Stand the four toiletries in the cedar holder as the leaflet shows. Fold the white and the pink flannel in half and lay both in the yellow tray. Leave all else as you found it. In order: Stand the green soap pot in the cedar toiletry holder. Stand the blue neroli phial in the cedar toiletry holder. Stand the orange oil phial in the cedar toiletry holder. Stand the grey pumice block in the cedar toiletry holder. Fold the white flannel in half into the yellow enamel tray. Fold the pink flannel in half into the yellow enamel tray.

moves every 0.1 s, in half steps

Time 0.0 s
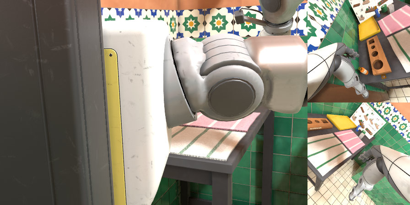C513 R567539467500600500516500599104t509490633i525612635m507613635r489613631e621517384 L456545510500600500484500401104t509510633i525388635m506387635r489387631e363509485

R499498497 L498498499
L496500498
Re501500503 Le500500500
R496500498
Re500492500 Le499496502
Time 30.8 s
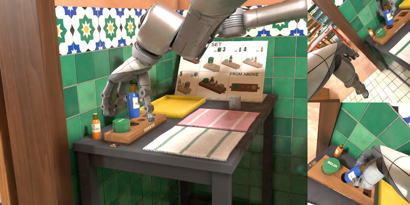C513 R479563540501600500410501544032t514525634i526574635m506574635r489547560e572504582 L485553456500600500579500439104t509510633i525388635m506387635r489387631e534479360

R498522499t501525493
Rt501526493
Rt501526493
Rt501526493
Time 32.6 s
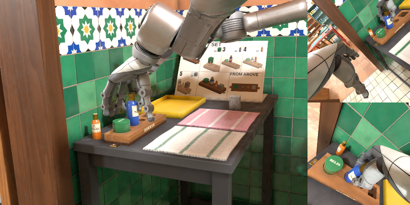C513 R479569540500600500410500544032t514525634i526573635m506574635r489547560e572507581 L485553457500600500579500439104t509510633i525388635m506387635r489387631e534479360

R502520501t501526492m500488495
R503520499t501526492
R504516500t501526492
Rt501526493
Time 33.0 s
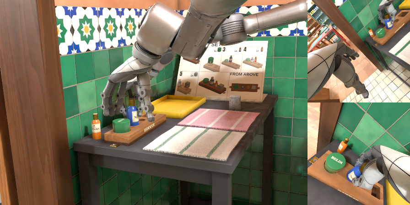C513 R478574540500600500410500544032t514525634i526573635m507574635r489547560e572509580 L485553457500600500579500439104t509510633i525388635m506387635r489387631e534479360

Rt501525493
Rt501526493
Rt501526493
Rt501526493
Rt501526493 Lr500509501
Rt501526493 Lr499540495
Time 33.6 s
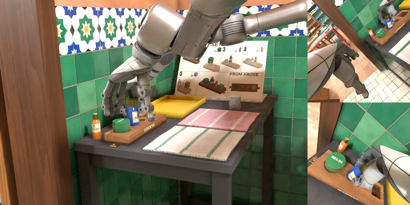C513 R479574540500600500410500544032t514525634i526573635m507574635r489547560e572510580 L485553457500600500579500439104t509510633i525388635m506387635r489389632e534479360

Rt501526493 Li501500500r500565467
Rt501526493m500488496 Lr500554446
Rt501526493 Lr502524453
Rt501526492 Lr501504477
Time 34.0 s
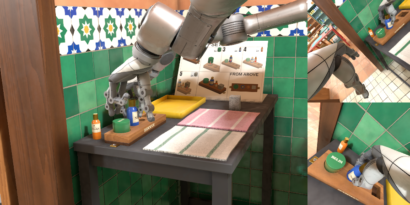C513 R479574540500600500410500544032t514525634i526573635m507574635r489547560e572509580 L485553457500600500579500439104t509510633i526388635m506387635r489457578e534479360

Rt501526492 Lr501501493
Rt501526492 Lr500500495
Rt500513497i499493499m500494498 L500498509t501495501i500504501m500503500
Rt500499500i500499500m500499500 L494500521t501491501i500508501m500507500
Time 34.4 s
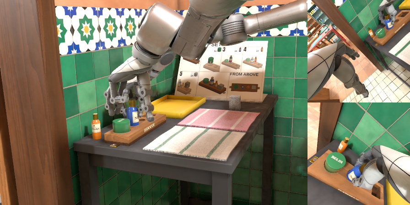C513 R479574540500600500410500544033t514525634i526574635m508574635r489547560e572510580 L484553458500600500579500439101t509507634i526391636m506389635r489457572e534479360

R502498501i500501500m500501500 L483502543500498500500t502489500i500510500m500510500
L472506564500496500500t502490500i500510500m500511500e447536552
R502496501t500501500i500501500m500501500e500508496 L463508582500494500500t502491500i500509500m500510500
R502494501t500499500i500501500m500501500 L458508591501492503500t502491500i500510500m500510500
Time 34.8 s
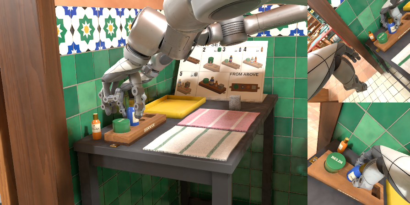C513 R479574540500600500410500544037t514523634i526575635m508576636r489547560e573510580 L478555471501600500581499441074t511494634i526404636m506403635r489457571e524486369

R504480502t499496500i500505500m500505500r500500501 L457508595501492503500t502490500i500510500m500510500
R504458502t499493500i499508500m500509500r500498505 L457506595501492503500t502489500i500510500m500511500
R505436503i499508500m499508500r500499505 L459506594500492500500t502490500i500510500m500511500
R510418503r500499506 L458508595499492502500t502491500i500510499m500511500
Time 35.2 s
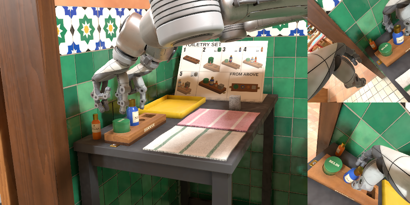C513 R479565540500600500410500544052t513516634i526584636m507584636r489546565e572506582 L468557490501600500584499446047t513481634i526418636m506417635r489457571e513495388

R525416513t500499500r500499505 L457508595501492503500t500497499i500503499m500502499e462532602
R552430531i500501500r500498505 L457508595501492503500t501484497i499509498m500508498r500499497e468526603
R578452546 L457506595501492503500t500501500i500502500m500502500r500499500e474522605
R595472557r500499502e562498581 L457508597501494503500t499503501i500498501m500499501r500500501e480520606
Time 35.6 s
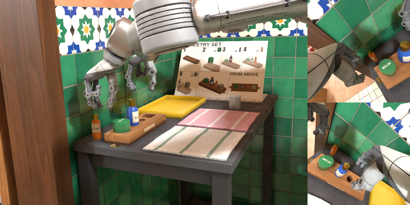C513 R487553545499600500410499544053t513516634i526585635m507585636r489544570e578499592 L460559507501600500587499450031t515471633i525425634m506424634r489456570e506500408

R602488560 L457508595501494503500t500490498i500505499m500505499r500500499
R603492561 L457508590501492503500t500501500i500500501m500501500r500500501
R603492561 L465512574501492503500t500496500i500503500m500503500r501500500
R602492560 L477518549t499507502i500497501m500497501r500500501
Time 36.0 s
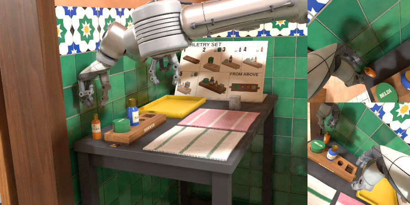C513 R510550559499600500410499544053t513516634i526585635m507585636r489543571e594498608 L451561527501600500589499455031t515472633i525425635m506425635r489456571e504503429

R603492559 L488518523501496503500
R603492557 L496510507
R603492559e602492556 L500502500
R600492560
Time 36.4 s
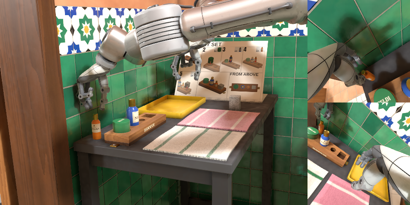C513 R530549571499600500410499543053t513516634i526585635m507585636r489543571e613495621 L449564529500600500590500456037t514476634i525423636m506423635r489456571e505505434

R600492560
R602492560
R597492556
R585494550
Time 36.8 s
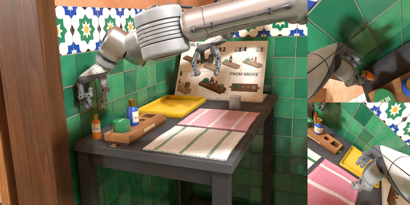C513 R550547583499600500410499543053t513516634i526585635m507585636r489543571e637490629 L449564529500600500590500456037t514476634i525423636m506423635r489456571e505505434

R567494536
R544496524
R523498512
R507498504498500499500
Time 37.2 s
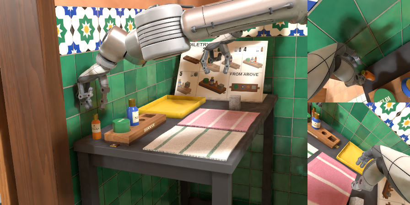C513 R558547588500600500410500544053t513516634i526585635m507585636r489543571e650485630 L449564529500600500590500456037t514476634i525423636m506423635r489456571e505505434

hold
hold
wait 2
R502498496
R501498494 L500496496
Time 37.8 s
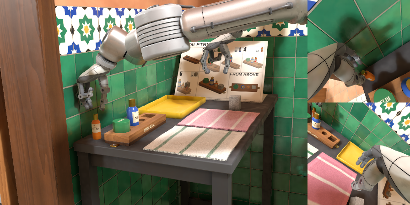C513 R558547588500600499410500544053t513516634i526585635m507585636r489543571e650485630 L449564529500600500590500456037t514476634i525423636m506423635r489456571e505505434

hold
hold
hold
L500514496
L498530495
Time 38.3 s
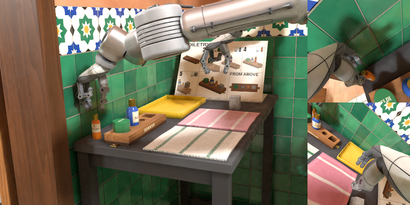C513 R558547587500600499410500544053t513516634i526585635m507585636r489543571e650485630 L449564529500600500590500456037t514476634i525423636m506423635r489456571e505506433

L500540496
L501540498
L501542498
L502542496
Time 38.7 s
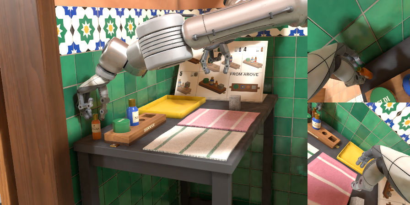C513 R558547587500600499410500544053t513516634i526585635m507585636r489543571e650485630 L449572529500600500590500456037t514476634i525423636m506423635r489456571e506511434

L502538496e505518512
L503530499
L503518499
hold
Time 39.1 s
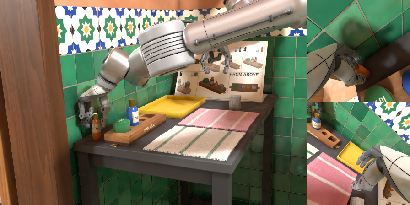C513 R558547587500600499410500544053t513516634i526585635m507585636r489543571e650485630 L449580529500600500590500456037t514476634i525423636m506423635r489456571e507514435

hold
hold
Lt501495500i500504500m500503500
Lt501493500i500506500m500505500
Li500506500
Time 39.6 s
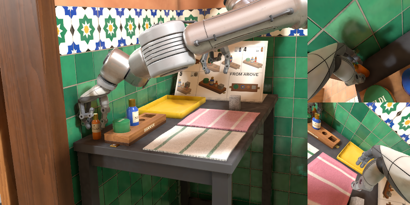C513 R558547587500600499410500544053t513516634i526585635m507585636r489543571e650485630 L449580529500600500590500456032t515473634i525425636m506424635r489456571e507514435

Lt501495500i500506500m500505500
Lt501495500i500506500m500505500
Lt500500499i500501499m500505500
Li500500499m500505500
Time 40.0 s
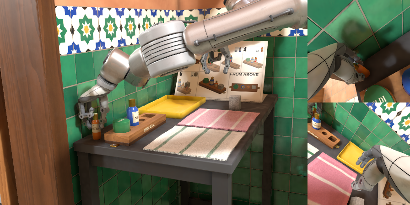C513 R558547587500600499410500544053t513516634i526585635m507585636r489543571e650485630 L449580528500600500590500456023t515469635i526431636m506430635r489456571e507514435

Lt501492498i499506499m500501499
Lt502481496i499510498m500504498r500500497
Lt502477494i499512497m500506497
L501486498t502480494m500507497r500500497
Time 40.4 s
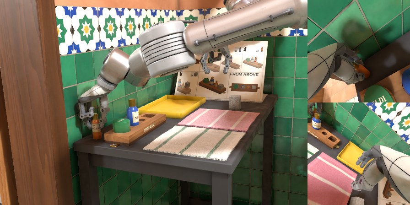C513 R558547587500600499410500544053t513516634i526585635m507585636r489543571e650485630 L449580528500600500590500456020t516468634i526431636m506432635r489456569e507514435

L499466497t502480494m500508497r500500497
L499436497500504500500t502480494i497513496r500500497
L502412496500510500500t502479494r500500497
L504396497500516500500t502477492i497514495m500509496r500499497e486438488
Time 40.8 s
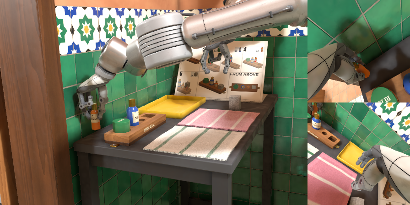C513 R558547587500600499410500544053t513516634i526585635m507585636r489543571e650485630 L449571528500600500589500454020t516468634i526431636m507432635r489456566e505508433

L505390498501518498500t503474491i497516495m500510496r500499497e487436491
L516394508501522498500t503473490r500499497e490436493
R501500498 L536406523500524500500t503474491
L559428539500526500500t503474490i497516494r500499498
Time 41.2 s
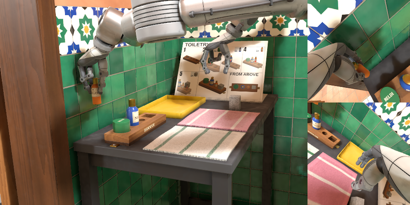C513 R558547587500600499410500544053t513516634i526585635m507585636r489543571e650485630 L452548530500600500580500441019t516467634i526431636m507432635r489455561e503495430

L578456550500524500500t503474490
L588482556500522500500t503474490r500499499
L592494558500522500500t503474491
L590502557501522498500t503474491e502504541
